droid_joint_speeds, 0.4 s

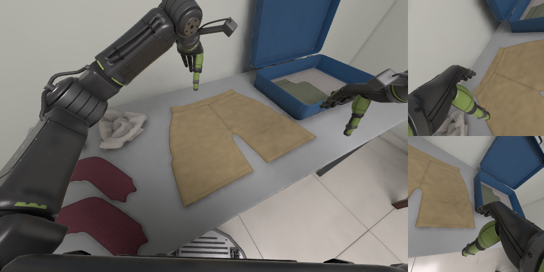R joints 41 74 -12 116 74 -89 26, 437 -385 970, 0 0 -100, 100 5 0, 96, tips 15 -11 123, 21 106 124, 4 106 125, -13 105 122, -28 103 103. L joints 89 15 -62 81 52 -97 53, 586 36 1009, 0 0 -100, -100 3 0, 96, tips 15 11 123, 21 -106 124, 4 -106 125, -12 -105 122, -28 -103 103. Torso joints 311. Base. Head 1 50. Camera 99 -1 1275, 64 2 -77, 3 -100 0

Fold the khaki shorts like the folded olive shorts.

[-0.03, -0.07, 0.04, 0.15, 0.28, 0.07, -0.37, 0.09, 0.000, 0.030, 0.007, 0.000, -0.016, 0.006, 0.000, -0.010, 0.002, 0.000, -0.012, 0.000, 0.000, -0.008, 0.005, -0.06, 0.14, 0.04, -0.01, 0.09, 0.22, -0.42, 0.09, 0.000, -0.032, 0.007, 0.000, 0.016, 0.006, 0.000, 0.010, 0.002, 0.000, 0.012, 0.000, 0.000, 0.008, 0.005, 0.000, 0.000, 0.000, 0.000, 0.00, 0.00]
